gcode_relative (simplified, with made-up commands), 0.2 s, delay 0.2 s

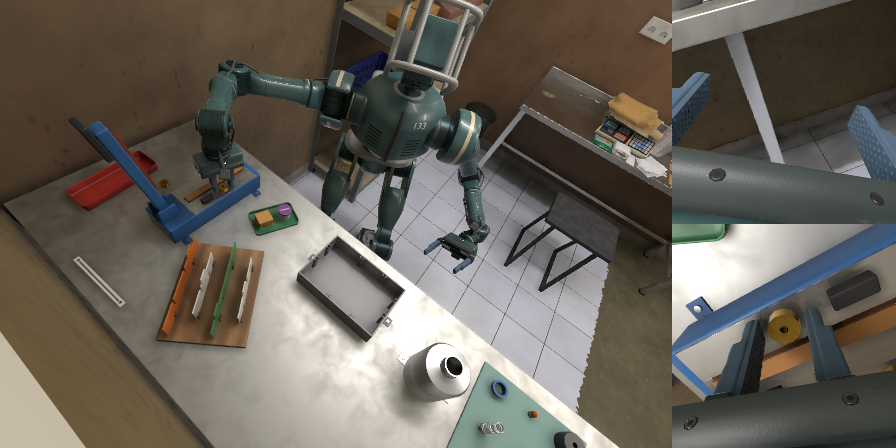R 453 -434 889, 0 0 -100, 75 -66 0, 33. L 382 277 744, 76 -65 -7, -61 -67 -42, 110. Base. Camera 975 -131 1585, -59 3 -81, -21 96 19

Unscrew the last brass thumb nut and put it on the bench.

T1 G91 G1 X-0.1 Y0.1 Z-0.4 A0.0 B0.0 C-23.6 S33.2
